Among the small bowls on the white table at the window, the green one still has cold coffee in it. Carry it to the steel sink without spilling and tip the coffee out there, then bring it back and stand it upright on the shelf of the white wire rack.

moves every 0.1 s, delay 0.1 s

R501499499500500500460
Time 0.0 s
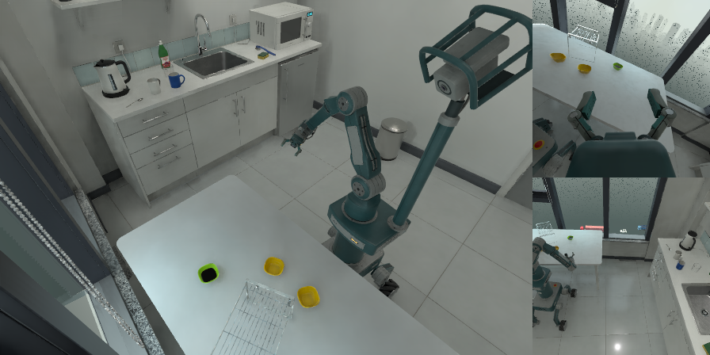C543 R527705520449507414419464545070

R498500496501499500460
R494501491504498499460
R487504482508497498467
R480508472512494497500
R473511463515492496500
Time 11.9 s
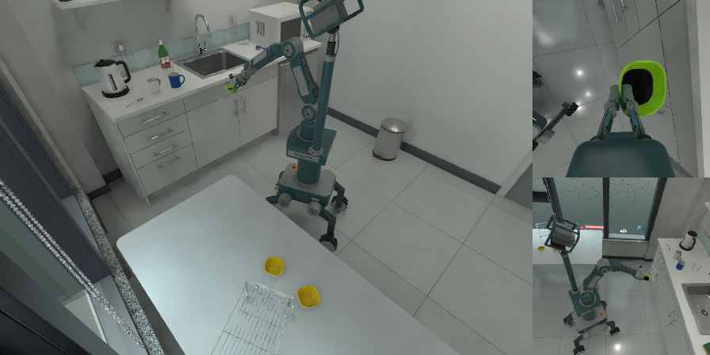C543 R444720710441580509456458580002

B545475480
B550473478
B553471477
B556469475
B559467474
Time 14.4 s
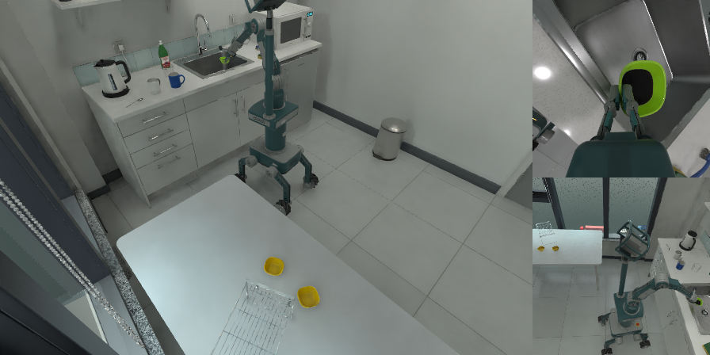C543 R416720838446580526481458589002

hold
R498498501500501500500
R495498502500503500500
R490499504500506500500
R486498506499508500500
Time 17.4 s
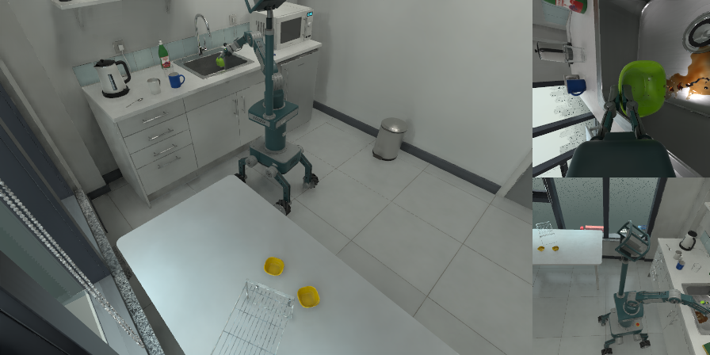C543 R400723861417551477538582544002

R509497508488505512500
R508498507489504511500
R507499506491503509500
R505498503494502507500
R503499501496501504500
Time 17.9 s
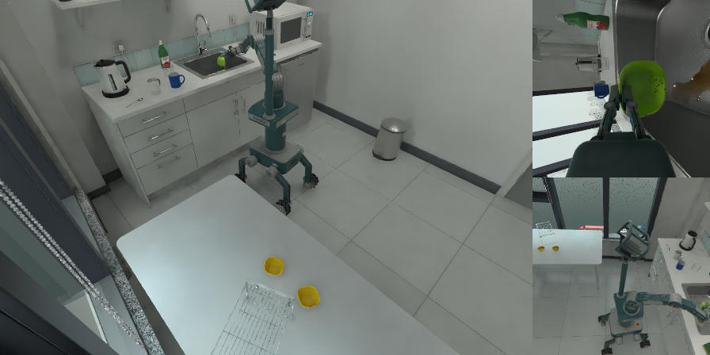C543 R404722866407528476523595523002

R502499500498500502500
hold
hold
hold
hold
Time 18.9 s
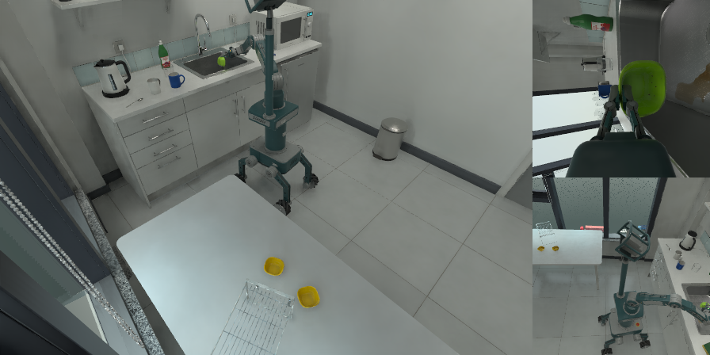C543 R405722866406525476521596520002

R501497497503499499500
R502496495507497498500
R503495492512495496500
R505495488518492494500
R506494485523490493500
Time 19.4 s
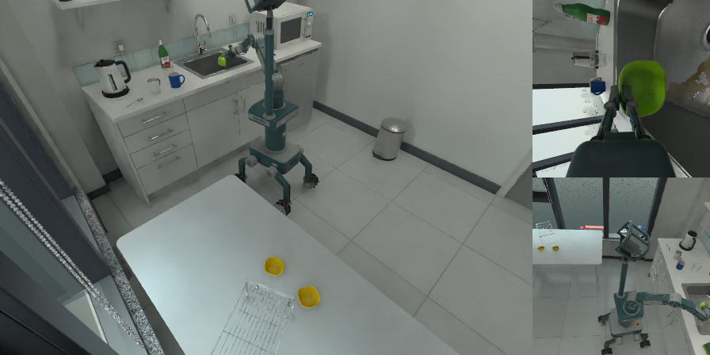C543 R406721863409533475523591535002

R506495484526489492500
R506495484527488491500
R506495484528488491500
R507496484527488491500
R507497483527488491500
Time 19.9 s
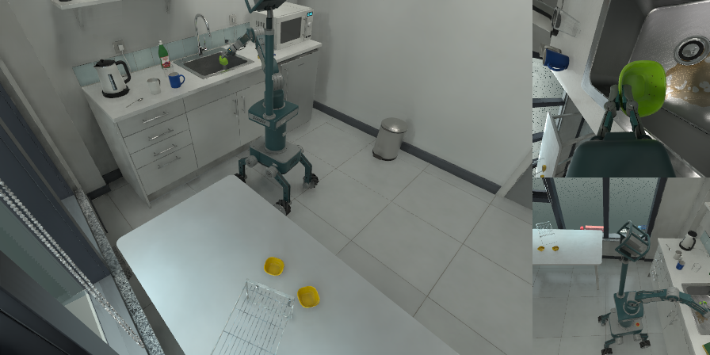C543 R409720855422558479522558579002

R506498483527488491500
R506498484527488492500
R507498484527488492500
R507498484527489491500
R506498484528489491500
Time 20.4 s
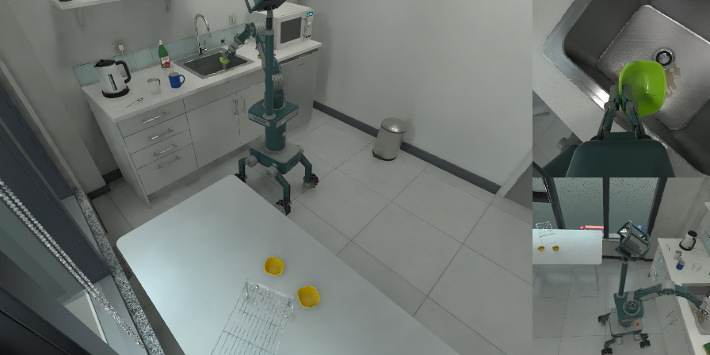C543 R413719846435576499506507600002

R507498484527488492500
R507498485524489493500
R505499488520492493500
R504499491515494495500
R503499493509496497500
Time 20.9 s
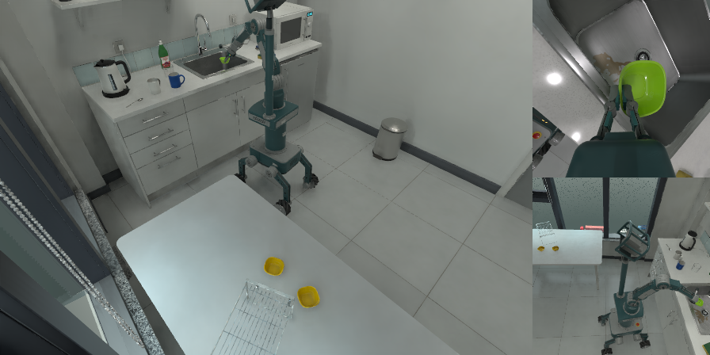C543 R415720839445580523485463592002

hold
hold
hold
R501498499
hold
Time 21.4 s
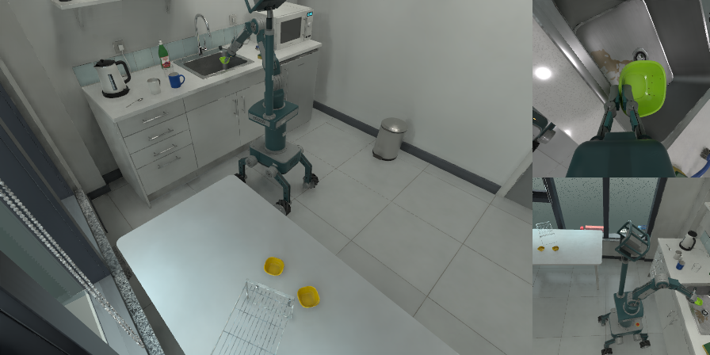C543 R416720838446580526482459589002

B496502502
B490505505
B482509508
R500498499501500500500 B475512511
B469515514
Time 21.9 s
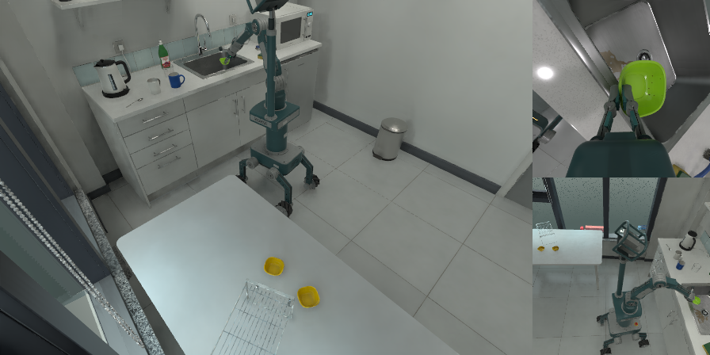C543 R417720831445580525480459589002

R500498498 B463518517
B457520519
B451522522
B447524524
B443526526
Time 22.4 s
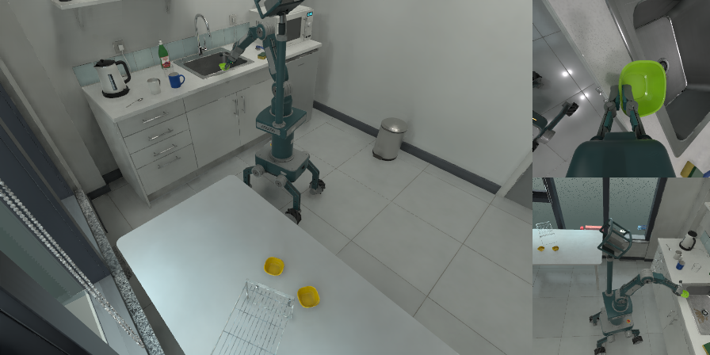C543 R421720800444580521474458587002

B441527527
B438528528
B437529529
B436529529
B436529529
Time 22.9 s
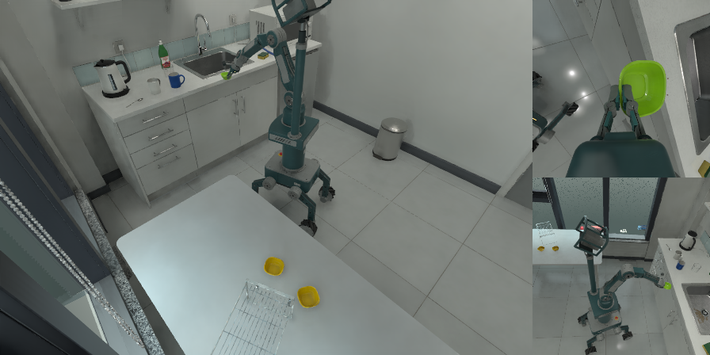C543 R430720756442580515464458584002

B438528529
B441527527
B444526526
B447524524
B451522522
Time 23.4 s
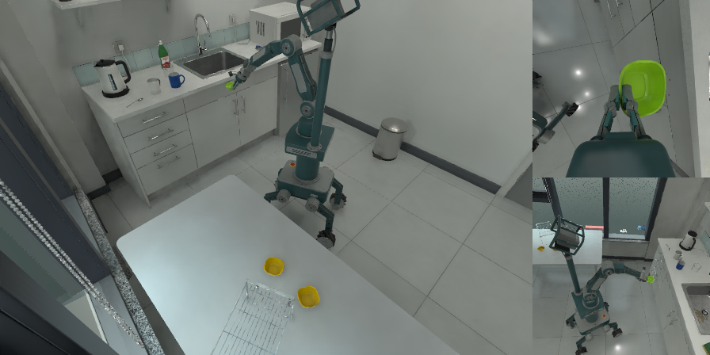C543 R444720714441580509456458579002

B456520520
B461518518
B467516516
B474513512
B481509509
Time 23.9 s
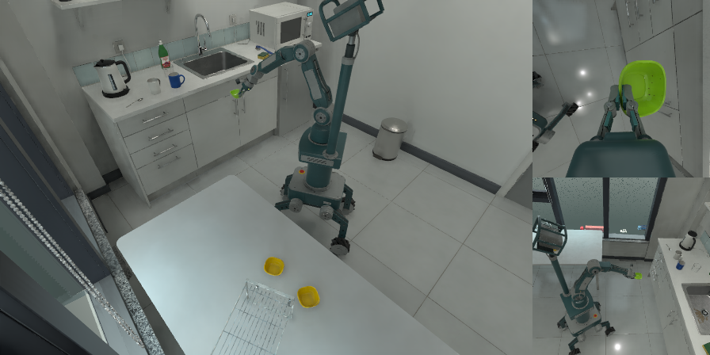C543 R456719687440580505450458576002

B488505505
B496502502
B501503504
B503508510
B504516518
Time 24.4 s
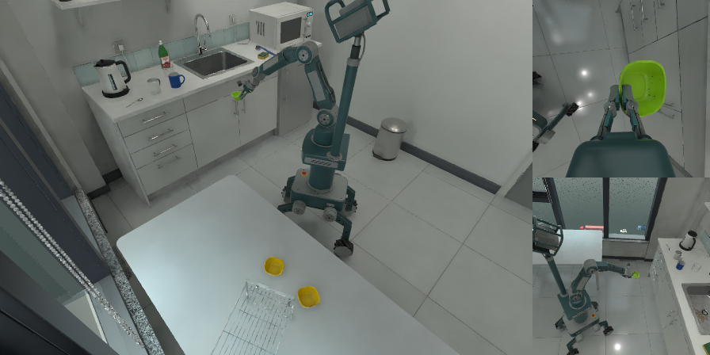C543 R458720681440580503449458575002

B506523526
B507529534
B508534541
B509539548
B511544554
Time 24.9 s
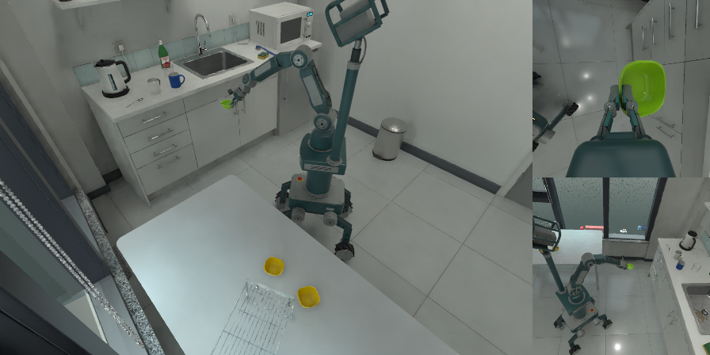C543 R444720649440580496440458568002

B512548560
B512553565
B512557569
B513560573
B514563576
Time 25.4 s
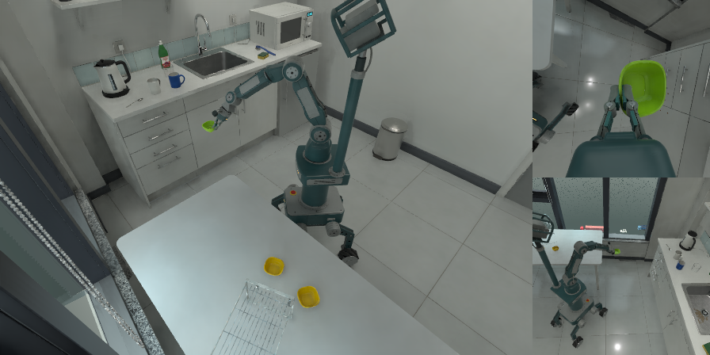C543 R427720584443580481425458551002

B514565579
B514566581
B514567582
B514568582
B513566580
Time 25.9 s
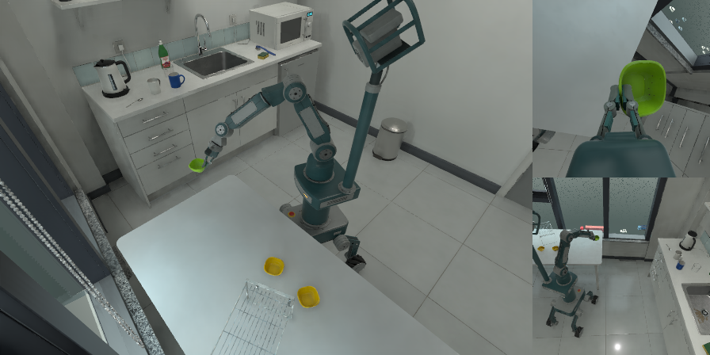C543 R429720501451580465413458526002

B513565579
B514563577
B514560574
B512556569
R501498502499500500500 B511553565
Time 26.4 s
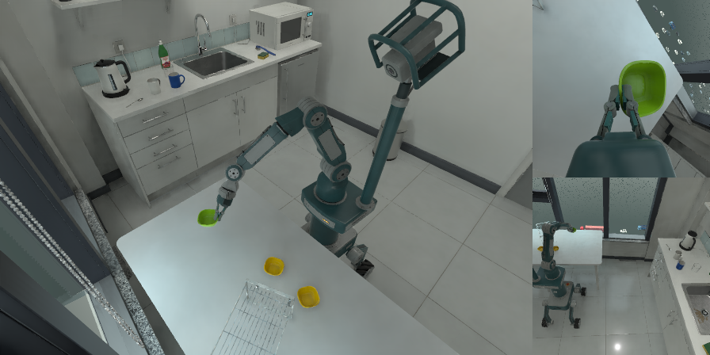C543 R456720424464580452409458499002

R500498502 B511549560
B511544553
B509538547
B508532541
B507527533
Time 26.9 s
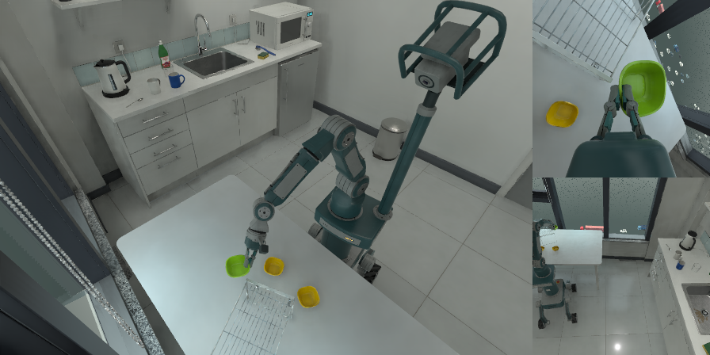C543 R488719377475580445411458480002

B506521526
B504515519
B502508510
hold
hold
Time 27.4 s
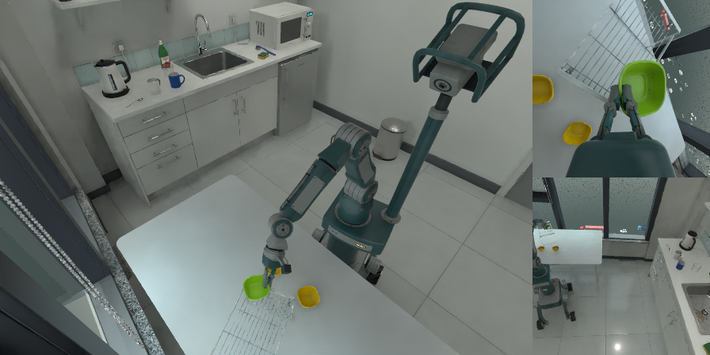C543 R502719361479580443413458474002

hold
hold
hold
R500498495
R499499488500499500500
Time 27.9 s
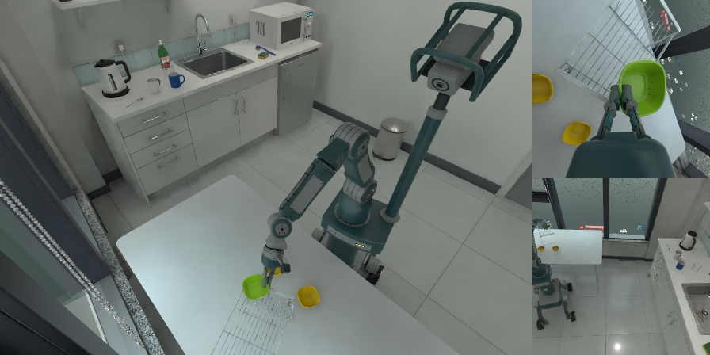C543 R501719362479580443413458474002

R499501478500498500500
R498502469500498500500
R497507465500497500500
R497512466499497500500
R498519474499497500500
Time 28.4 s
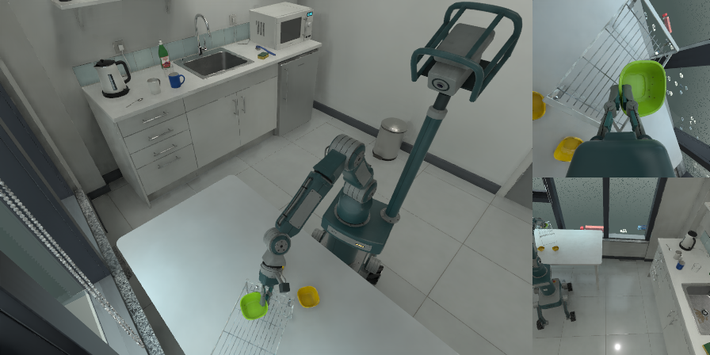C543 R500723346482580443414459470002

R499524483499497500500
R500523492499498500500
R500519498500498501500
R500512501
R500506501
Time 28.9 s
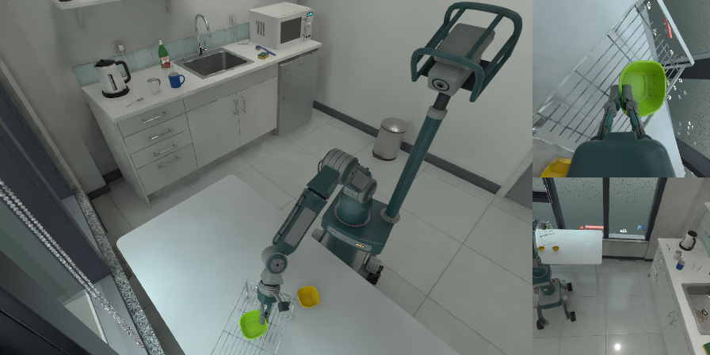C543 R499735339484580442416458466002

R500502501
hold
hold
hold
hold
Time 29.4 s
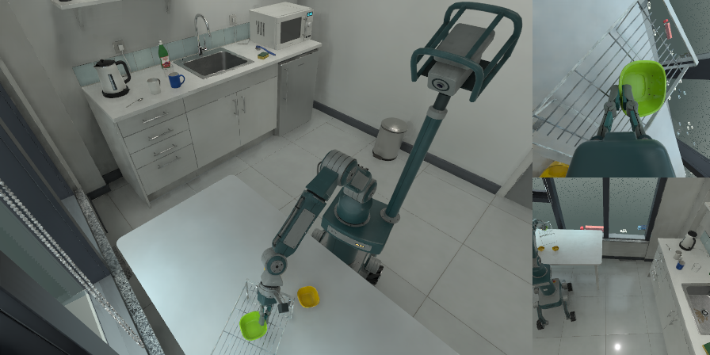C543 R499736339484580442416458466002

hold
R499498502
hold
hold
hold
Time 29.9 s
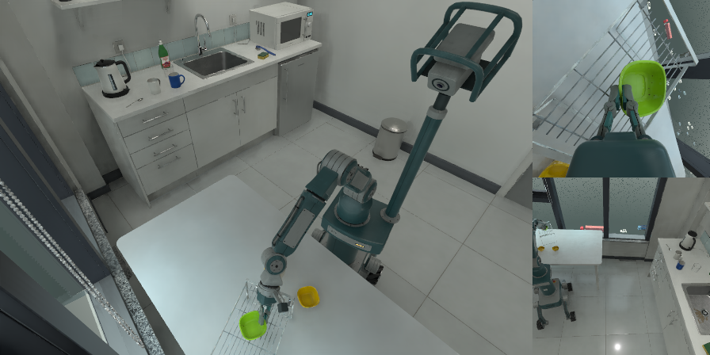C543 R499736339484580442416458466002

R500499501
R500501501
R500502501
R501502501
R501501501
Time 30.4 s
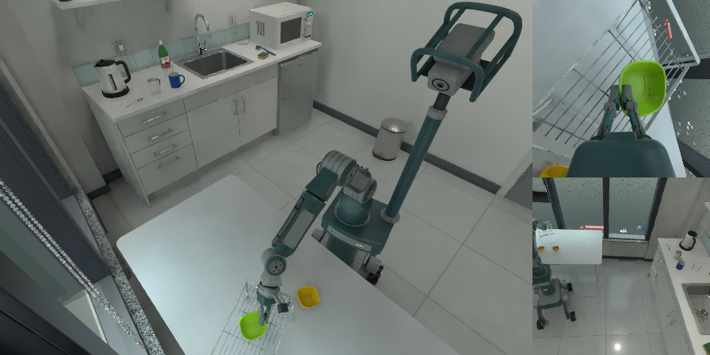C543 R499737339484580442416458466002

R500501501
R500502501
R500498501
hold
hold
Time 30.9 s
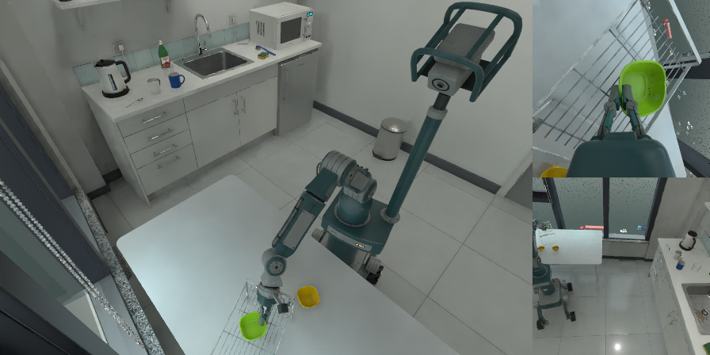C543 R499737339484580442416458466002

hold
hold
hold
R500498501500500500524
hold
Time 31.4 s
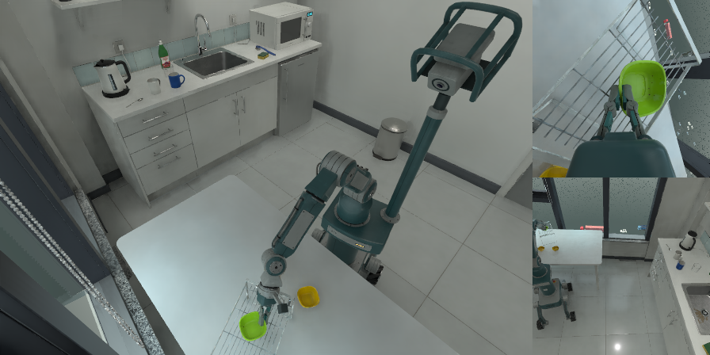C543 R499738339484580442416458466002

hold
hold
hold
hold
R501497503
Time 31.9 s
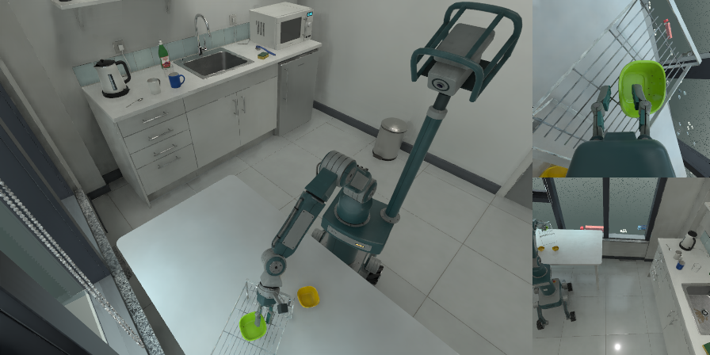C543 R499737339484580442416458466030

R502492506
R503483511
R505473519
R506464524
R507460526
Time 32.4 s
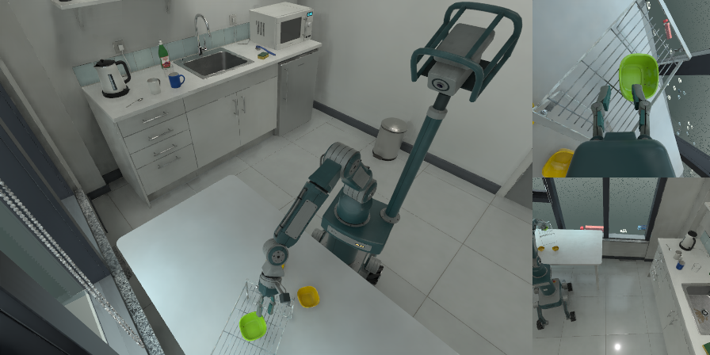C543 R501729346484580442416458466030

R507461525
R506465522
R504471517
R503479512
R502488507
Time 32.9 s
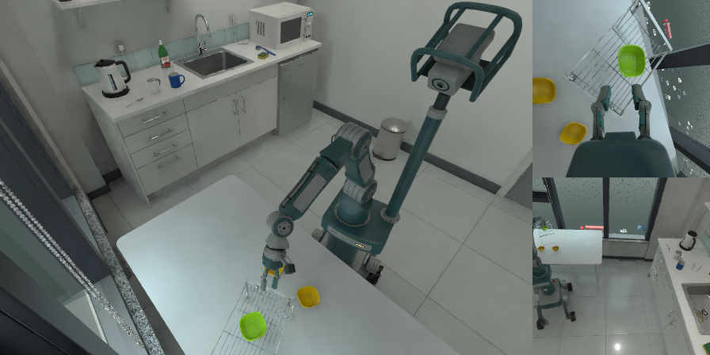C543 R504711357484580442416458466030

R501494503
hold
hold
R500499501
hold
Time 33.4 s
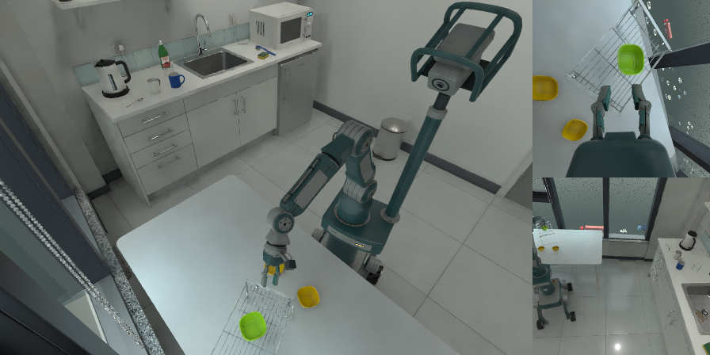C543 R504709358484580442416458466030

hold
hold
hold
hold
hold
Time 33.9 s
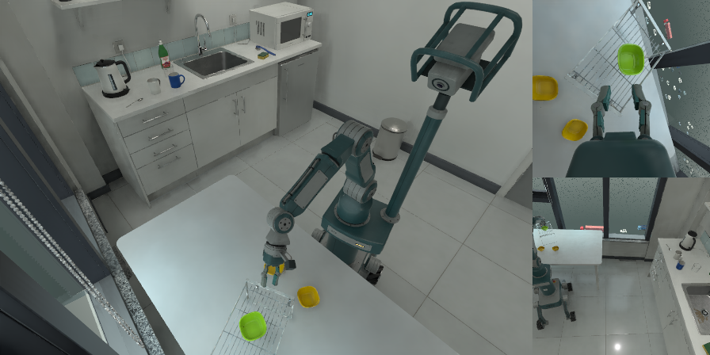C543 R504709358484580442416458466030

hold
hold
hold
hold
hold
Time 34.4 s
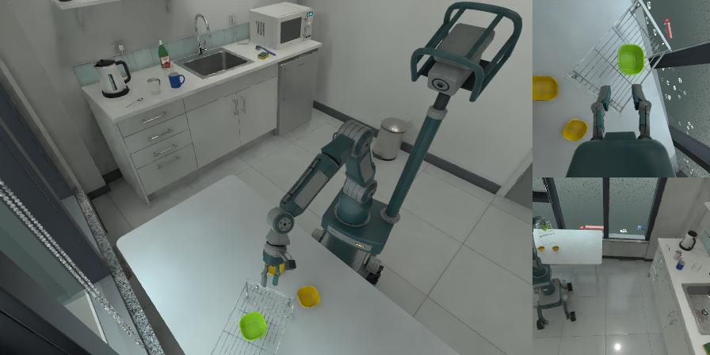C543 R504709358484580442416458466030

hold
hold
hold
hold
hold
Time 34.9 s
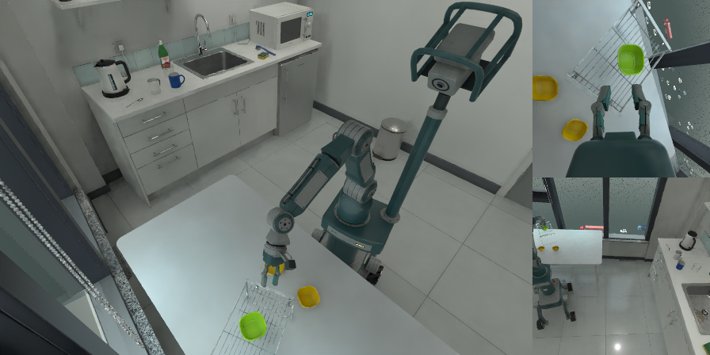C543 R504709358484580442416458466030

done
